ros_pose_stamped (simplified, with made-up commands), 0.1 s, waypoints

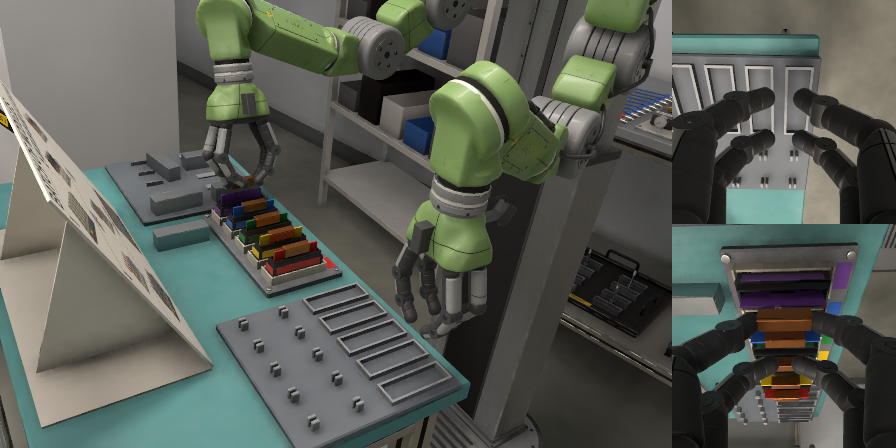R 494 -81 90, 0 32 -95, -100 0 0, 35, tips 18 -25 147, 18 27 146, -18 14 144, -18 -12 144. L 453 328 96, 0 0 -100, 2 100 0, 13, tips 19 14 146, 18 -15 146, -18 -15 146, -18 15 146. Base. Camera 890 718 542, -51 -70 -51, -84 54 10
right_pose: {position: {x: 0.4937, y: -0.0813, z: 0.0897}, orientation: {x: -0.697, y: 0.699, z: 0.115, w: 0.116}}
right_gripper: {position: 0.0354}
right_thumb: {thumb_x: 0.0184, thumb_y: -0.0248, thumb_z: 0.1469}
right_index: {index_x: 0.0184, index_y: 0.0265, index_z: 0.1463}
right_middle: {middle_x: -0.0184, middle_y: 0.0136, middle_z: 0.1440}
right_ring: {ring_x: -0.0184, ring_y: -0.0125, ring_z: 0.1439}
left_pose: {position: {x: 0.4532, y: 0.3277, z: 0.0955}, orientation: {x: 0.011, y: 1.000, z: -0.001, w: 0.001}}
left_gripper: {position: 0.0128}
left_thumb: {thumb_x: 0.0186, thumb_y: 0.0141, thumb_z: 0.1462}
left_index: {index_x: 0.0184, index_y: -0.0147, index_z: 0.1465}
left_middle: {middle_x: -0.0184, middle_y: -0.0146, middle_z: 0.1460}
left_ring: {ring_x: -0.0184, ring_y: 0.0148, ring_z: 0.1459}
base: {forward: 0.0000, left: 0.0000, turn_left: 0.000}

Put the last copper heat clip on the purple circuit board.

right_pose: {position: {x: 0.4929, y: -0.0817, z: 0.0890}, orientation: {x: -0.697, y: 0.698, z: 0.115, w: 0.116}}
right_gripper: {position: 0.0193}
right_thumb: {thumb_x: 0.0184, thumb_y: -0.0176, thumb_z: 0.1452}
right_index: {index_x: 0.0184, index_y: 0.0186, index_z: 0.1443}
right_middle: {middle_x: -0.0184, middle_y: 0.0159, middle_z: 0.1447}
right_ring: {ring_x: -0.0184, ring_y: -0.0147, ring_z: 0.1446}
left_pose: {position: {x: 0.4531, y: 0.3273, z: 0.0957}, orientation: {x: 0.011, y: 1.000, z: -0.001, w: 0.001}}
left_index: {index_x: 0.0184, index_y: -0.0148, index_z: 0.1464}
left_middle: {middle_x: -0.0184, middle_y: -0.0153, middle_z: 0.1461}
left_ring: {ring_x: -0.0184, ring_y: 0.0152, ring_z: 0.1459}
base: {forward: 0.0006, left: -0.0007, turn_left: 0.000}
